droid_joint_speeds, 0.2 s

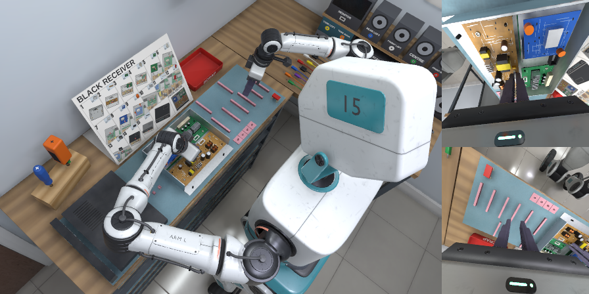R joints 99 63 -94 107 94 -88 21, 456 -306 144, 8 4 -100, -38 92 0, 26. L joints 91 33 -106 101 102 -46 -26, 451 -6 63, 2 -53 -85, 100 5 0, 5. Torso joints 335. Base. Camera 108 455 1109, 23 -44 -87, -75 -65 14

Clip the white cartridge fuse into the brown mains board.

[0.00, -0.01, 0.00, 0.00, 0.00, 0.00, 0.01, 0.80, 0.13, -0.23, -0.08, -0.08, -0.10, -0.23, 0.25, 0.96, 0.000, 0.000, 0.000, 0.00]
